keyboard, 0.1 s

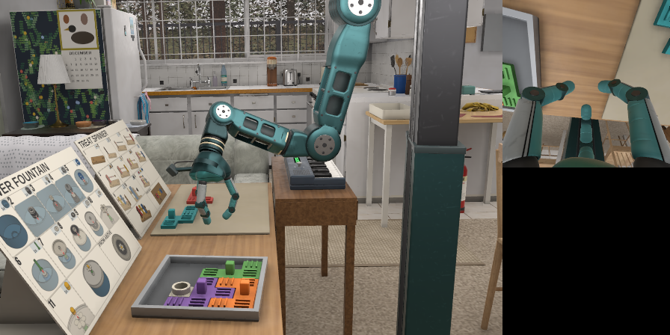R -103 380 1111, 2 100 1, 40 -1 92, 44, tips 0 -30 153, 26 15 153, -26 15 153. Base. Camera 1264, -1 23 97, 100 2 0

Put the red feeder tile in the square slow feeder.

> a7 r1 w29 e2
